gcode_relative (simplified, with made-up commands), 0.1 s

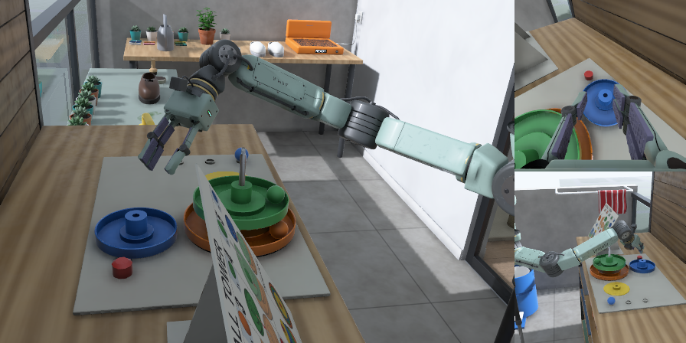R 920 111 149, 28 72 -63, 93 -37 0, 43. Base. Camera 639 954 543, 11 -90 -42, -99 -15 6

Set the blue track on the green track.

G91 G1 X8.2 Y5.0 Z-13.4 A0.4 B0.0 C1.2 S43.2
